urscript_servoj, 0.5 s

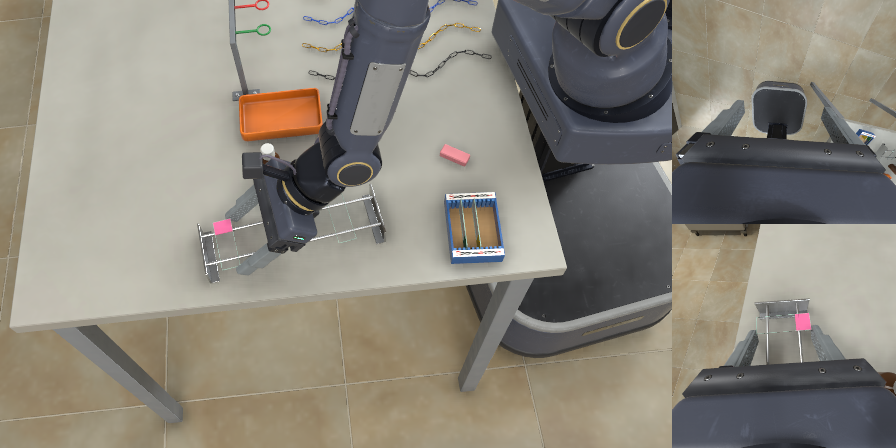R joints 74 30 -6 115 18 -31 -8, 125 -693 27, -1 -71 -70, -100 1 0, 75. L joints -38 35 -4 82 -15 76 40, 446 -10 267, 0 0 -100, 0 -100 0, 110. Torso joints 455. Camera 575 -643 867, -46 9 -88, 26 96 -4
servoj([1.2930, 0.5205, -0.1025, 2.0141, 0.3203, -0.5389, -0.1432]) # right
rq_move(82) # right
servoj([-0.6625, 0.6087, -0.0652, 1.4241, -0.2568, 1.3223, 0.6957]) # left
rq_move(0) # left
set_torso([0.455])

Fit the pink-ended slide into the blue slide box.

servoj([1.2597, 0.4641, -0.1316, 2.0247, 0.3681, -0.4617, -0.1811]) # right
rq_move(89) # right
servoj([-0.6620, 0.6082, -0.0653, 1.4250, -0.2567, 1.3216, 0.6952]) # left
